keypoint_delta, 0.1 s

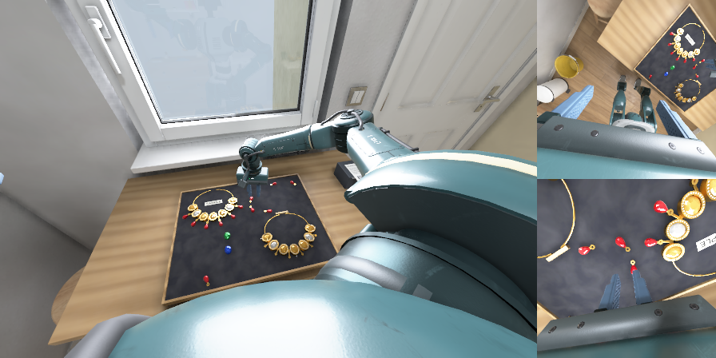R -57 543 480, 0 100 0, -100 0 6, 23. L -344 127 100, 0 100 0, 77 0 64, 110. Base. Head -39 44. Camera 1403, 0 69 72, 100 0 0

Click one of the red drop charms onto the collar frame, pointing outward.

R487504511498500500498500500 L500500500 B500500500 E501500
